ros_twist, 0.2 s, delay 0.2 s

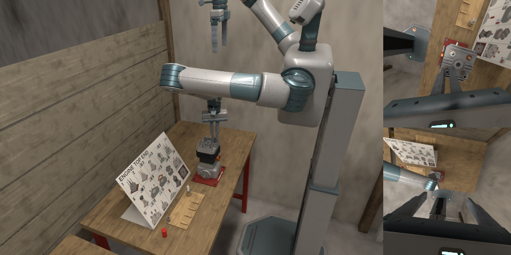R 438 -61 705, 0 0 -100, 0 -100 0, 128. L 435 42 238, 0 0 -100, 91 42 0, 13. Base. Camera 50 1110 977, 38 -78 -50, -91 -40 -6

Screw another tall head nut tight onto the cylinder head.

right_twist: {linear: {x: 0.000, y: 0.000, z: 0.000}, angular: {x: 0.00, y: 0.00, z: 0.00}}
right_gripper: {position: 0.128}
left_twist: {linear: {x: 0.000, y: 0.000, z: 0.000}, angular: {x: 0.00, y: 0.00, z: -0.01}}
left_gripper: {position: 0.028}
cmd_vel: {linear: {x: 0.000, y: 0.000}, angular: {z: 0.00}}
